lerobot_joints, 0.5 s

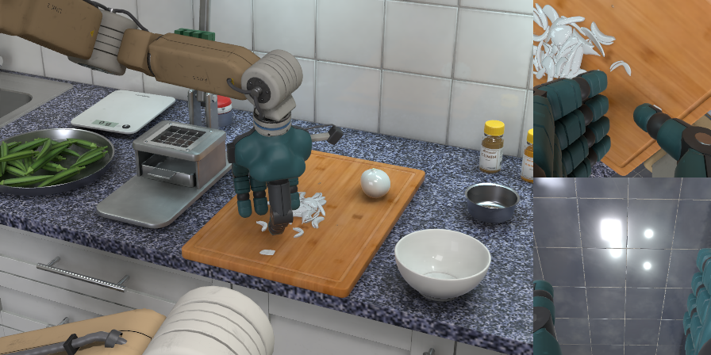R joints 55 15 59 17 -113 -81, 662 -241 1108, 0 0 -100, 0 100 0, 156, tips 0 -96 181, 43 93 184, 14 93 184, -14 93 184, -43 93 184. L joints -6 58 103 -131 98 -43, 333 564 985, -9 17 -98, 60 -77 -19, 28, tips 0 27 179, 43 -26 183, 14 -26 183, -14 -26 183, -43 -26 183. Torso joints 699. Camera 881 -605 1719, -38 80 -46, 91 42 -2
{"right_j1.pos": 54.9, "right_j2.pos": 15.3, "right_j3.pos": 59.4, "right_j4.pos": 17.4, "right_j5.pos": -112.6, "right_j6.pos": -81.5, "right_grip.pos": 100, "right_thumb_x.pos": 0.0, "right_thumb_y.pos": -95.8, "right_thumb_z.pos": 180.6, "right_index_x.pos": 42.7, "right_index_y.pos": 92.8, "right_index_z.pos": 183.7, "right_middle_x.pos": 14.2, "right_middle_y.pos": 92.8, "right_middle_z.pos": 183.7, "right_ring_x.pos": -14.2, "right_ring_y.pos": 92.8, "right_ring_z.pos": 183.7, "right_little_x.pos": -42.7, "right_little_y.pos": 92.8, "right_little_z.pos": 183.7, "left_j1.pos": -5.6, "left_j2.pos": 58.5, "left_j3.pos": 103.4, "left_j4.pos": -131.1, "left_j5.pos": 98.1, "left_j6.pos": -43.2, "left_grip.pos": 18, "left_thumb_x.pos": 0.0, "left_thumb_y.pos": 27.1, "left_thumb_z.pos": 179.5, "left_index_x.pos": 42.7, "left_index_y.pos": -26.5, "left_index_z.pos": 183.0, "left_middle_x.pos": 14.2, "left_middle_y.pos": -26.5, "left_middle_z.pos": 183.0, "left_ring_x.pos": -14.2, "left_ring_y.pos": -26.5, "left_ring_z.pos": 183.0, "left_little_x.pos": -42.7, "left_little_y.pos": -26.5, "left_little_z.pos": 183.0, "t1.pos": 699.3}

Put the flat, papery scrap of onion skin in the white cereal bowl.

{"right_j1.pos": 54.9, "right_j2.pos": 15.3, "right_j3.pos": 59.4, "right_j4.pos": 17.4, "right_j5.pos": -112.6, "right_j6.pos": -81.5, "right_grip.pos": 100, "right_thumb_x.pos": 0.0, "right_thumb_y.pos": -95.8, "right_thumb_z.pos": 180.6, "right_index_x.pos": 42.7, "right_index_y.pos": 92.8, "right_index_z.pos": 183.7, "right_middle_x.pos": 14.2, "right_middle_y.pos": 92.8, "right_middle_z.pos": 183.7, "right_ring_x.pos": -14.2, "right_ring_y.pos": 92.8, "right_ring_z.pos": 183.7, "right_little_x.pos": -42.7, "right_little_y.pos": 92.8, "right_little_z.pos": 183.7, "left_j1.pos": -5.9, "left_j2.pos": 60.5, "left_j3.pos": 103.8, "left_j4.pos": -124.8, "left_j5.pos": 96.0, "left_j6.pos": -20.8, "left_grip.pos": 9, "left_thumb_x.pos": 0.0, "left_thumb_y.pos": 20.4, "left_thumb_z.pos": 178.3, "left_index_x.pos": 42.7, "left_index_y.pos": -22.0, "left_index_z.pos": 182.8, "left_middle_x.pos": 14.2, "left_middle_y.pos": -22.0, "left_middle_z.pos": 182.8, "left_ring_x.pos": -14.2, "left_ring_y.pos": -22.0, "left_ring_z.pos": 182.8, "left_little_x.pos": -42.7, "left_little_y.pos": -22.0, "left_little_z.pos": 182.8, "t1.pos": 699.2}
